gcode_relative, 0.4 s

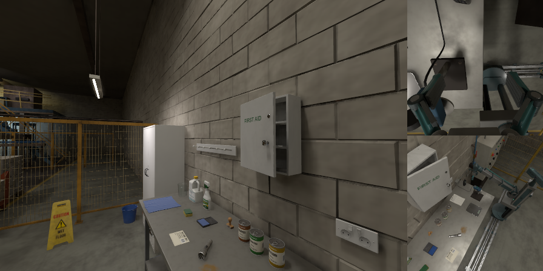R 725 232 251, 0 0 -100, 0 -100 0, 96. Base. Head 59 -1. Camera 1 247 712, 51 86 2, 86 -51 0

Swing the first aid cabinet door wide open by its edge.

G91 G1 X0.0 Y0.0 Z27.1
